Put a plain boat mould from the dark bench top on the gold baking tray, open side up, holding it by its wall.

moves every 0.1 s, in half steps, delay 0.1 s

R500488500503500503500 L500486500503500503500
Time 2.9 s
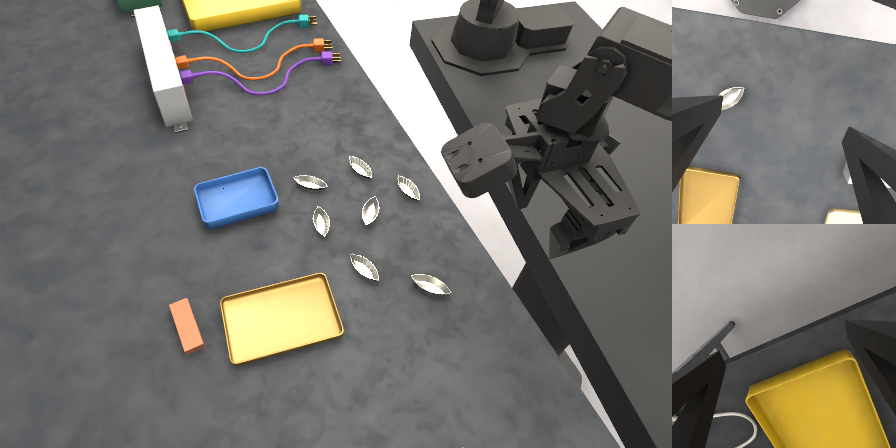C553 R501608541503600498520498402066 L550608329501600499520499402066

L495490507503496505500
L486500522505492505500
L469516546508484508500
L449536573511474512500
L435550595513466513500
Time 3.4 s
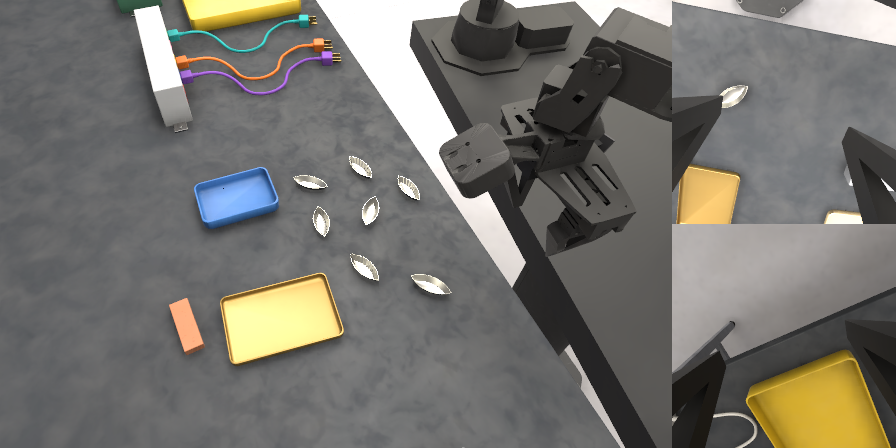C553 R501608541503600498520498402066 L549609331500600500524500403066

L428556609516460515500
L427560611516458517500
L428560609516456517496
L431558602516456517500
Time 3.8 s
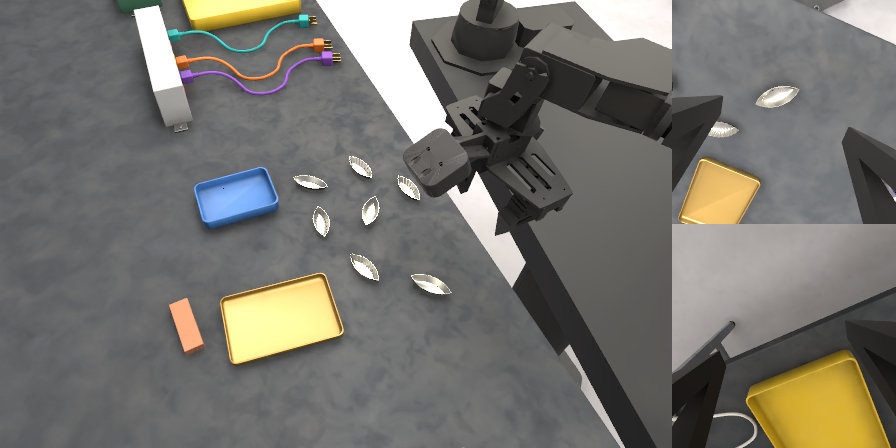C553 R501608541503600498520498402066 L539618345493600506544508410066

L433556595518454516492
L435554586519454518500
L440550579519454518495
L444544570517454519500
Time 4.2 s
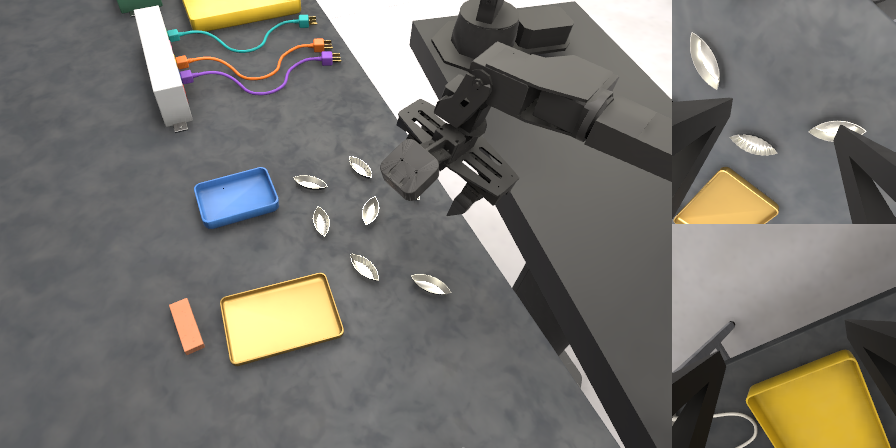C553 R501608541503600498520498402066 L529629359484598510564518426056

L449540563517454519496
L453538554517454519500
L457534547519456518500
L461530537517458519500
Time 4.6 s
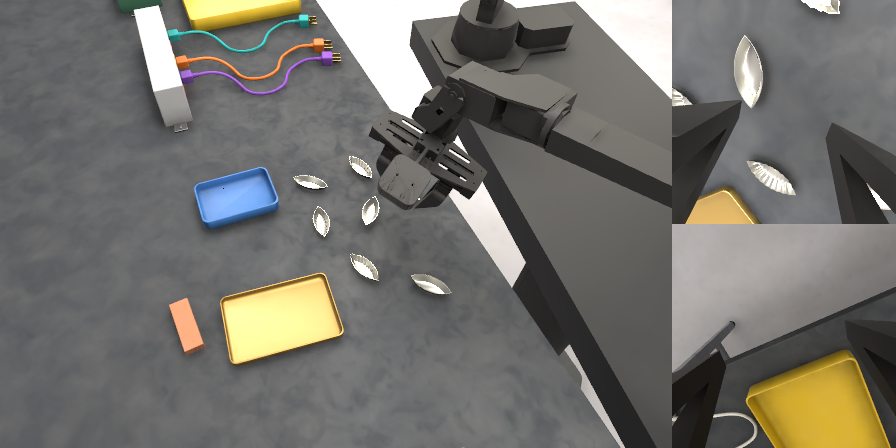C553 R501608541503600498520498402066 L521639368473596511580528447047

L468522530516462517500
L474512522514468515500
L481502517511478512500
L488494511509486510500
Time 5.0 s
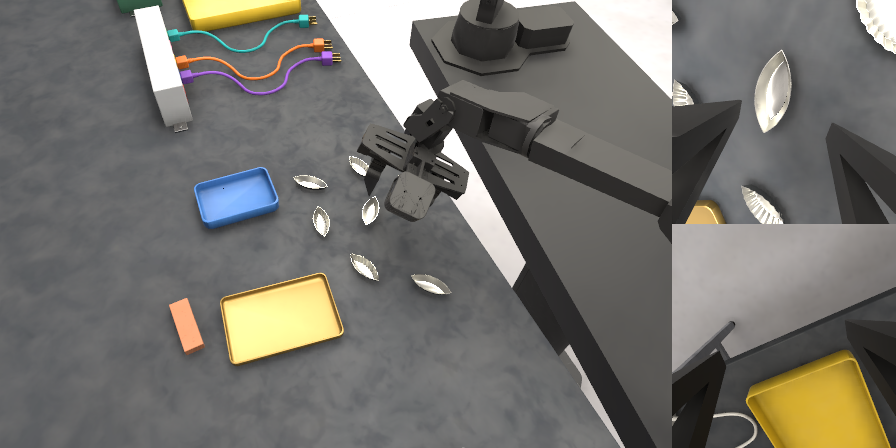C553 R501608541503600498520498402066 L517646372464593511587537468047

hold
L495490507
hold
L499488504503500503467
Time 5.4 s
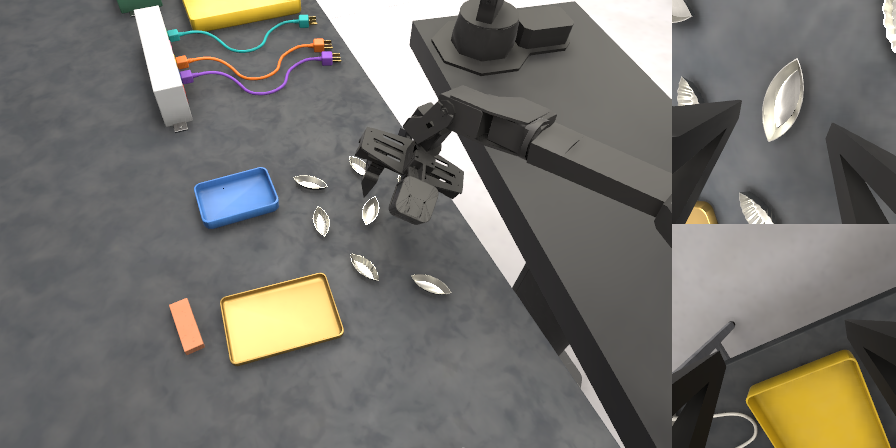C553 R501608541503600498520498402066 L515647373461591511588541475047

L499492504501502504500
L501502504497504507500
L498510500498506509500
L492520500499508513500
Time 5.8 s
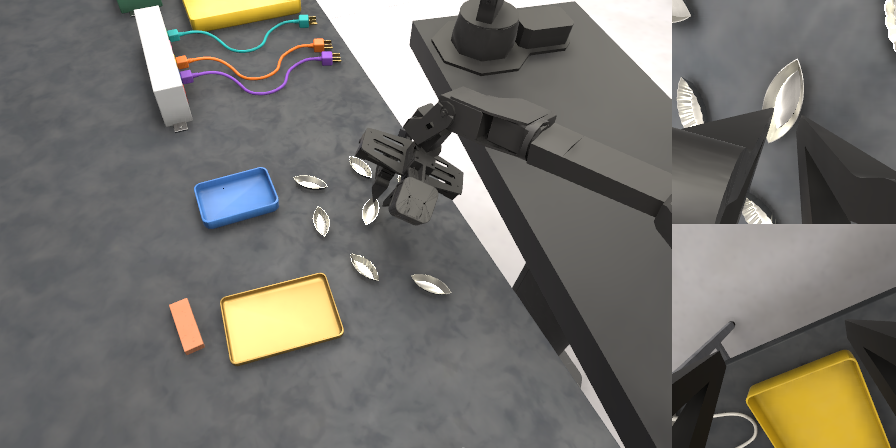C553 R501608541503600498520498402066 L515647373460591510587541474014

L487520499503506512500
L488512501505506511500
L490504500
hold
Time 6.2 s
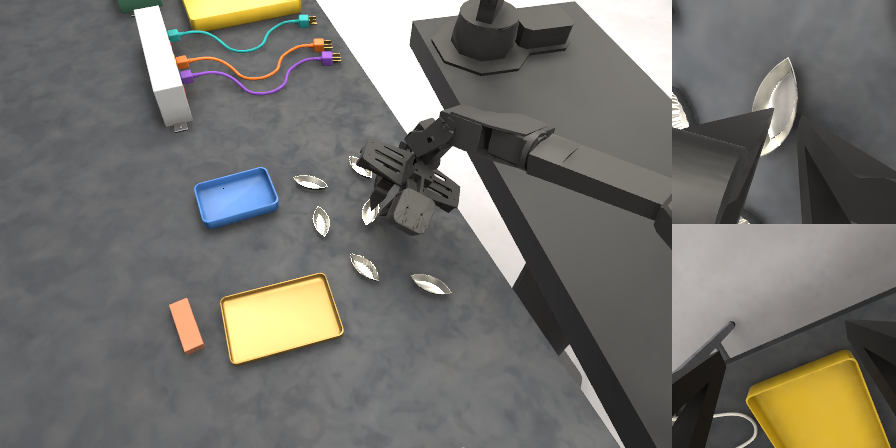C553 R501608541503600498520498402066 L515653373456589511584545471014

hold
hold
L494484499503500503485
hold
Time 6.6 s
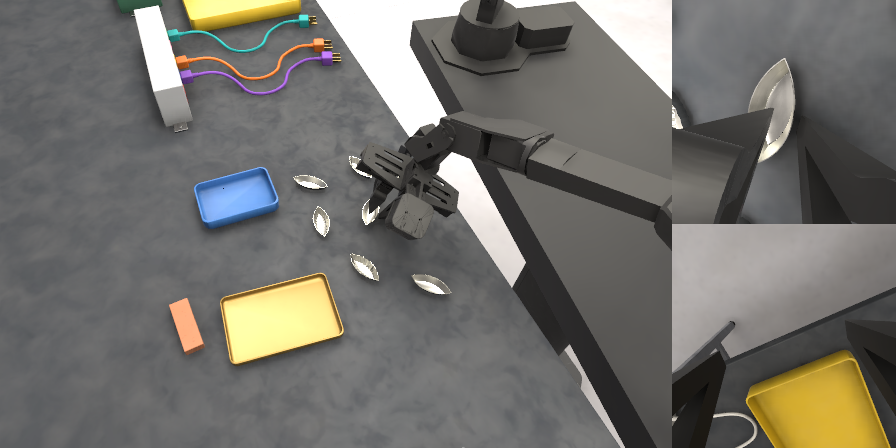C553 R501608541503600498520498402066 L514654373456589512584546470014

hold
L494484501
L494476501
L494452501
L496424501
L496396501
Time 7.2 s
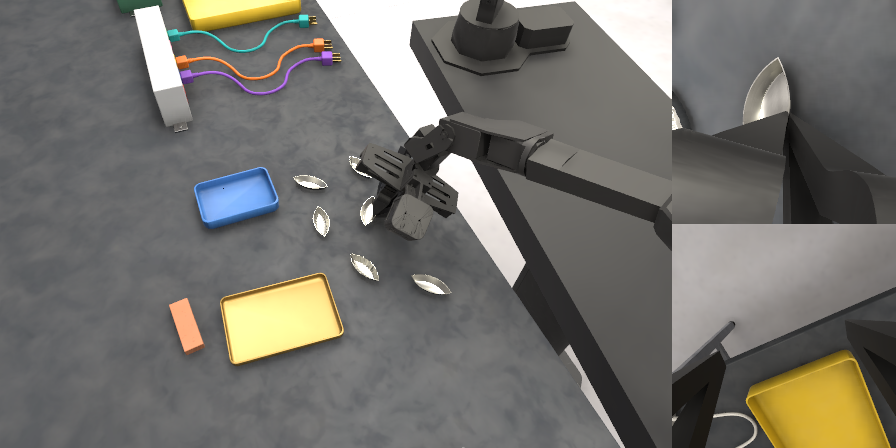C553 R501608541503600498520498402066 L514654373456589512584546470000

L495378503
L493382506
L491394506
hold
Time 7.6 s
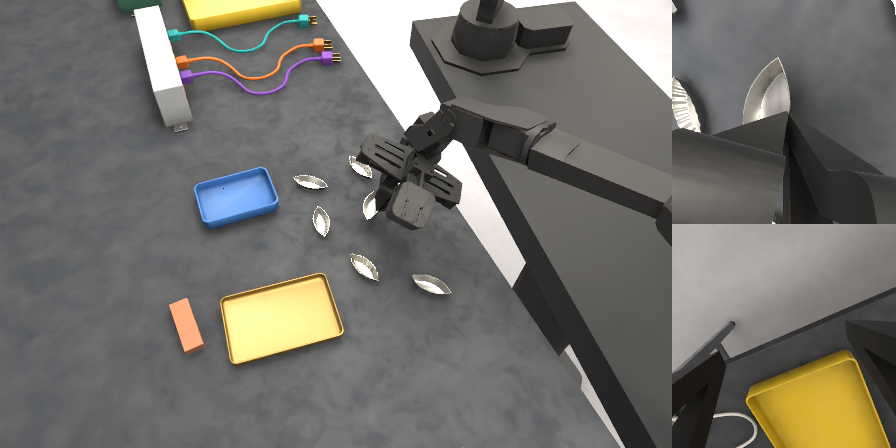C553 R501608541503600498520498402066 L515648372458590509585543468000

hold
L479420488
L464414467
L443410439
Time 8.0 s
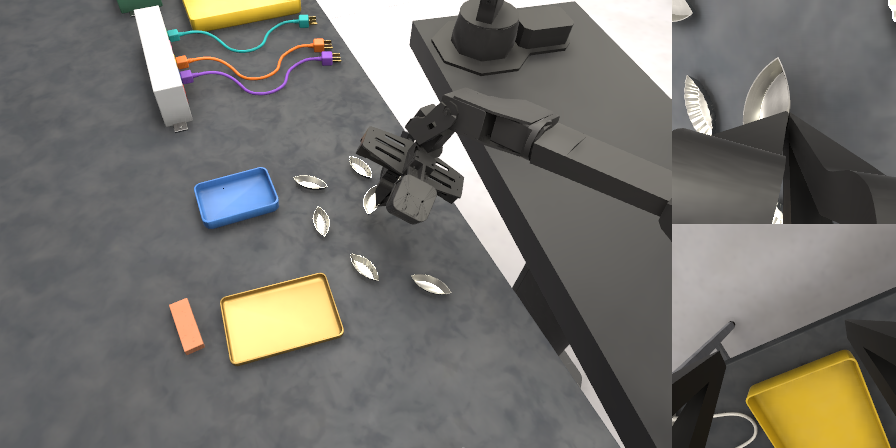C553 R501608541503600498520498402066 L515646372458590509585543468000

L428410418
L421420403
L419428397
L419434395
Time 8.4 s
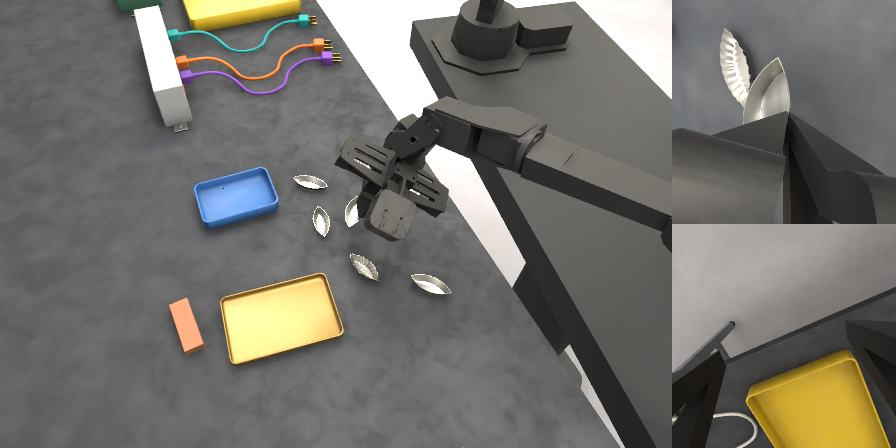C553 R501608541503600498520498402066 L506643362458590510585543468000

L419440397
L419448397508498508500
L417456398
L419474404508498508500
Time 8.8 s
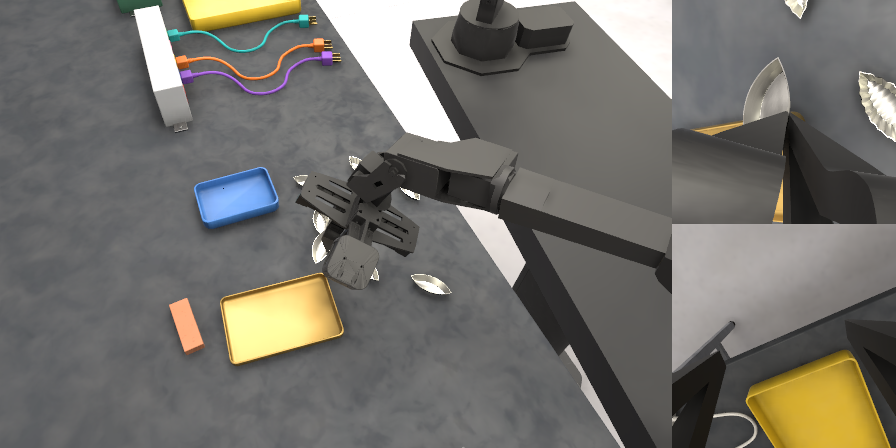C553 R501608541503600498520498402066 L495642346458590510585543468000

L423500413
L440534434
L460552458
L477546481
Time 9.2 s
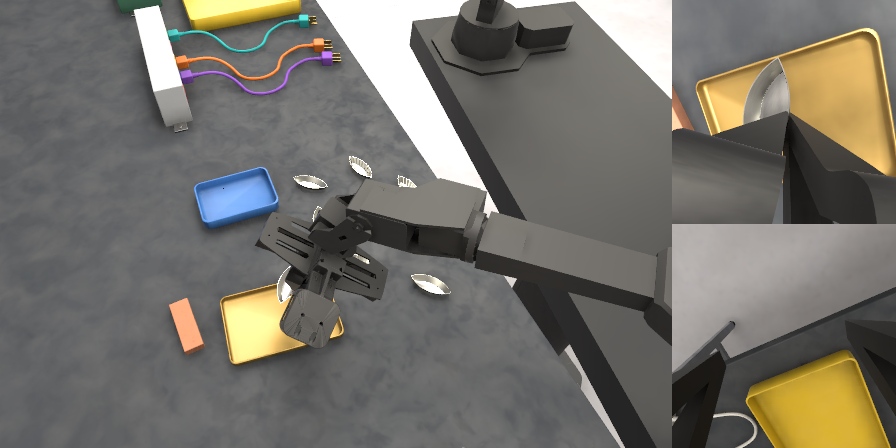C553 R501608541503600498520498402066 L484643332457589512584545470000

L490538494
L496526499
L496518501
L496510501
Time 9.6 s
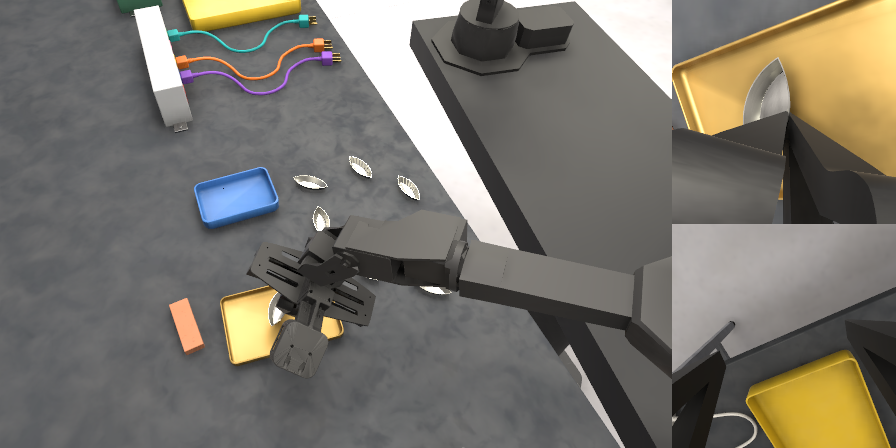C553 R501608541503600498520498402066 L482651329456589513584546471000

hold
hold
hold
L498492498500500502512
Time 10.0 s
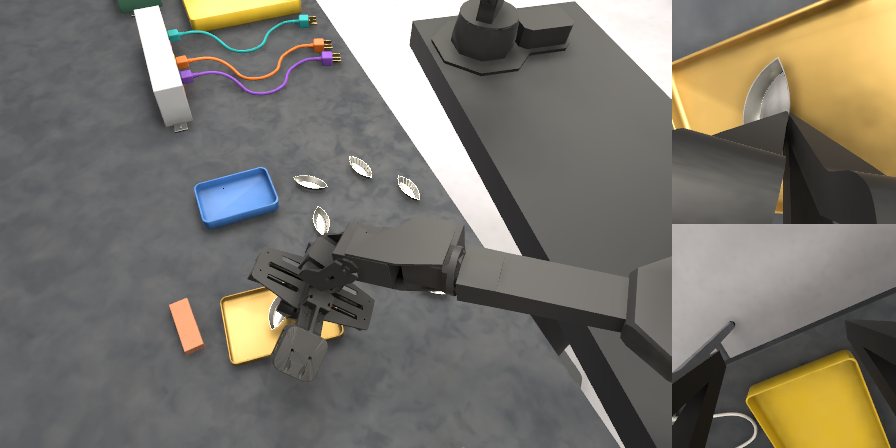C553 R501608541503600498520498402066 L481653329456589513584546471000

hold
hold
hold
L498468498
L496426499
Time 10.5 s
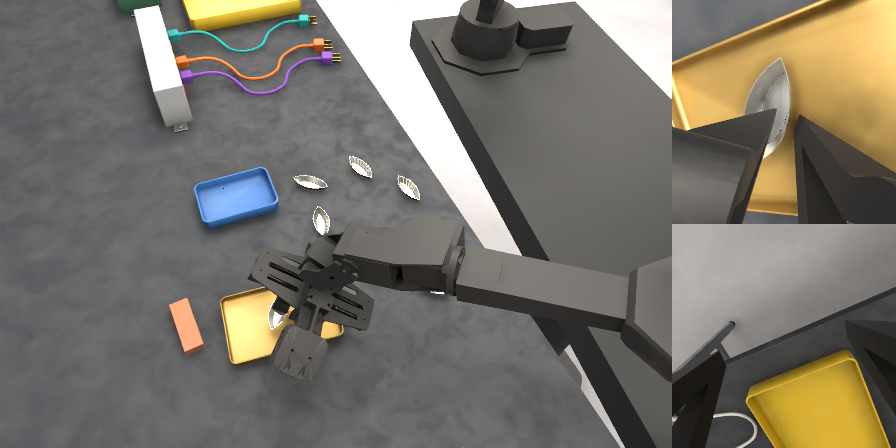C553 R501608541503600498520498402066 L481653329456589513584546471011

L501380496
L507336494
L522314489504500509514
L539302481
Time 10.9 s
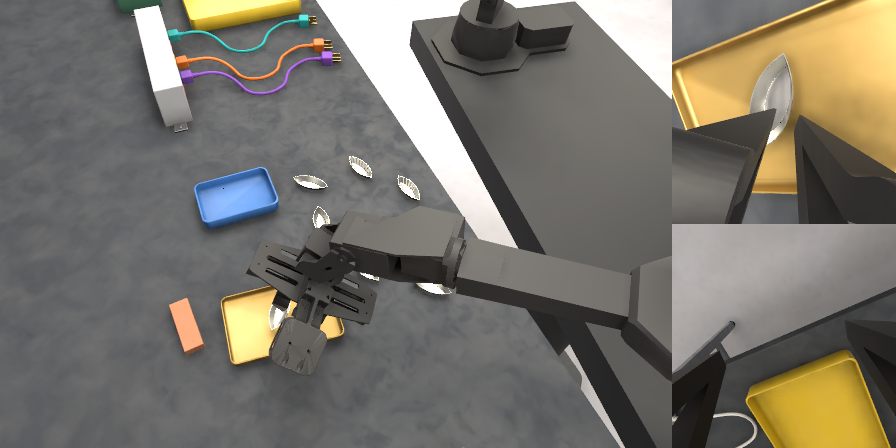C553 R501608541503600498520498402066 L483649329460591511586541469012

L548320477507500515539
L552360476
L541398481504500509500
L526424486
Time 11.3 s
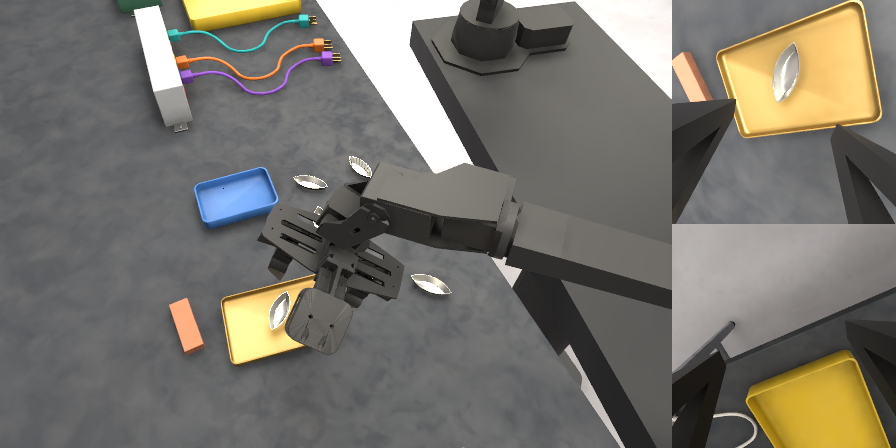C553 R501608541503600498520498402066 L489629326458590512585543470053

hold
hold
hold
hold
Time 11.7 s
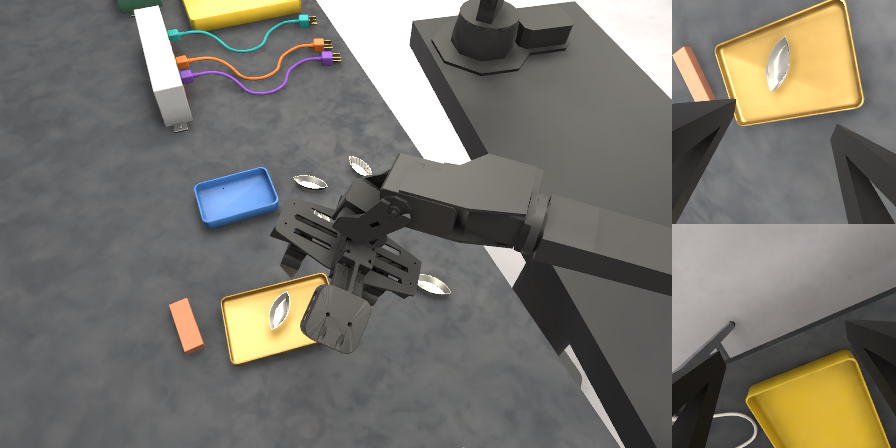C553 R501608541503600498520498402066 L492627325459590512585543470053

hold
hold
hold
hold
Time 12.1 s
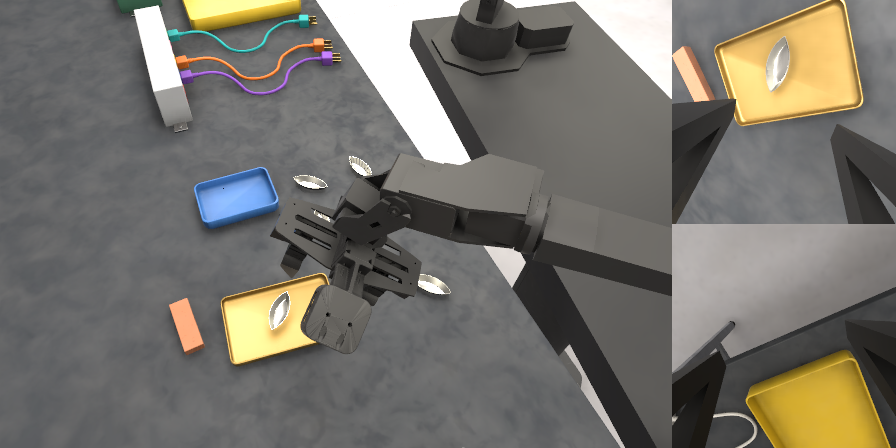C553 R501608541503600498520498402066 L492627325459590511585543470053

hold
hold
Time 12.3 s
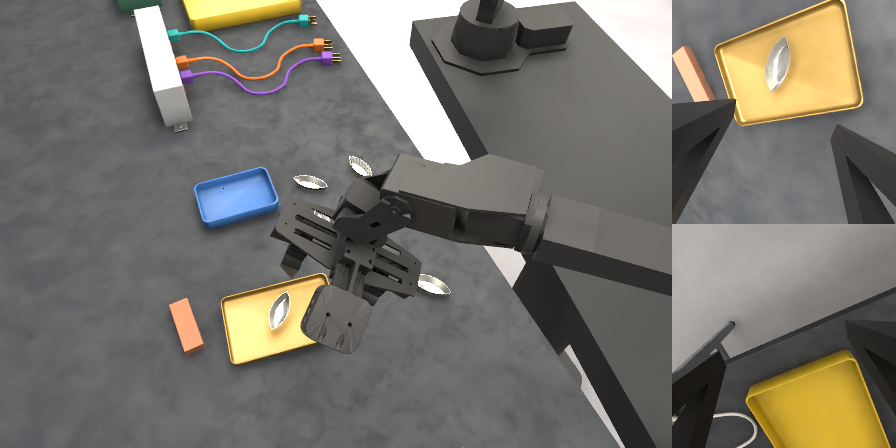C553 R501608541503600498520498402066 L492627325459590511585543470053

hold
hold
hold
hold
hold
hold
hold
hold
hold
hold
hold
hold
hold
hold
hold
hold
hold
hold
hold
hold
hold
hold
hold
hold
hold
hold
hold
hold
hold
hold
hold
hold
hold
hold
hold
hold
hold
hold
hold
hold
hold
hold
hold
hold
hold
hold
hold
hold
hold
hold
hold
hold
hold
hold
hold
L502446498
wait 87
done
